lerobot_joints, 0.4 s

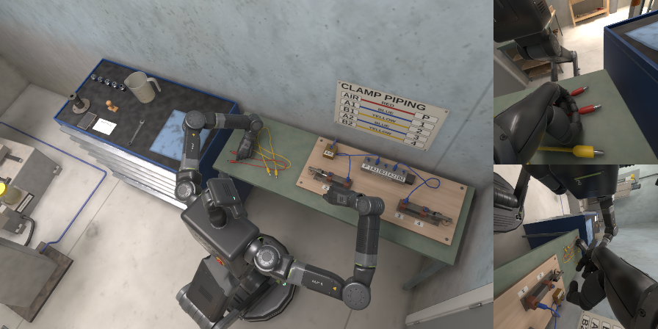R joints 94 73 -63 103 135 -82 -100, 423 -261 217, 51 35 -79, -57 82 0, 11, tips 17 29 107, 18 66 108, 6 44 75, -10 40 66, -21 39 60. L joints 109 42 -127 87 127 -97 -113, 383 306 -20, -15 32 -93, 90 43 0, 0, tips 17 -38 107, 19 -51 108, 7 -44 65, -10 -41 58, -21 -41 53. Torso joints 234. Base. Camera -91 -534 1594, 25 42 -87, 66 -73 -16
{"right_j1.pos": 94.4, "right_j2.pos": 73.2, "right_j3.pos": -62.8, "right_j4.pos": 103.2, "right_j5.pos": 135.5, "right_j6.pos": -82.0, "right_j7.pos": -100.5, "right_grip.pos": 12, "right_thumb_x.pos": 17.3, "right_thumb_y.pos": 28.5, "right_thumb_z.pos": 106.5, "right_index_x.pos": 17.6, "right_index_y.pos": 66.0, "right_index_z.pos": 108.2, "right_middle_x.pos": 6.1, "right_middle_y.pos": 43.6, "right_middle_z.pos": 74.6, "right_ring_x.pos": -9.7, "right_ring_y.pos": 40.5, "right_ring_z.pos": 66.2, "right_little_x.pos": -21.3, "right_little_y.pos": 39.0, "right_little_z.pos": 59.8, "left_j1.pos": 108.7, "left_j2.pos": 42.3, "left_j3.pos": -126.5, "left_j4.pos": 87.0, "left_j5.pos": 127.4, "left_j6.pos": -97.4, "left_j7.pos": -113.2, "left_grip.pos": 0, "left_thumb_x.pos": 17.4, "left_thumb_y.pos": -37.9, "left_thumb_z.pos": 107.0, "left_index_x.pos": 19.2, "left_index_y.pos": -51.4, "left_index_z.pos": 108.1, "left_middle_x.pos": 6.6, "left_middle_y.pos": -43.6, "left_middle_z.pos": 65.3, "left_ring_x.pos": -9.6, "left_ring_y.pos": -40.9, "left_ring_z.pos": 57.6, "left_little_x.pos": -21.4, "left_little_y.pos": -40.6, "left_little_z.pos": 52.6, "t1.pos": 234.1, "forward.pos": 0.0, "left.pos": 0.0, "turn_left.pos": 0.0}

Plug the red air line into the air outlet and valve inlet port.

{"right_j1.pos": 94.4, "right_j2.pos": 73.3, "right_j3.pos": -62.7, "right_j4.pos": 103.2, "right_j5.pos": 135.5, "right_j6.pos": -82.1, "right_j7.pos": -100.4, "right_grip.pos": 12, "right_thumb_x.pos": 17.3, "right_thumb_y.pos": 28.3, "right_thumb_z.pos": 106.6, "right_index_x.pos": 17.5, "right_index_y.pos": 66.1, "right_index_z.pos": 108.2, "right_middle_x.pos": 6.1, "right_middle_y.pos": 43.8, "right_middle_z.pos": 74.6, "right_ring_x.pos": -9.8, "right_ring_y.pos": 40.5, "right_ring_z.pos": 66.3, "right_little_x.pos": -20.8, "right_little_y.pos": 39.0, "right_little_z.pos": 59.1, "left_j1.pos": 112.3, "left_j2.pos": 42.8, "left_j3.pos": -125.2, "left_j4.pos": 88.4, "left_j5.pos": 129.3, "left_j6.pos": -100.4, "left_j7.pos": -111.1, "left_grip.pos": 0, "left_thumb_x.pos": 18.8, "left_thumb_y.pos": -49.2, "left_thumb_z.pos": 100.5, "left_index_x.pos": 21.3, "left_index_y.pos": -40.8, "left_index_z.pos": 100.6, "left_middle_x.pos": 6.6, "left_middle_y.pos": -44.1, "left_middle_z.pos": 63.3, "left_ring_x.pos": -10.2, "left_ring_y.pos": -41.8, "left_ring_z.pos": 56.4, "left_little_x.pos": -21.5, "left_little_y.pos": -42.1, "left_little_z.pos": 50.8, "t1.pos": 233.6, "forward.pos": 0.0, "left.pos": 0.0, "turn_left.pos": 0.0}
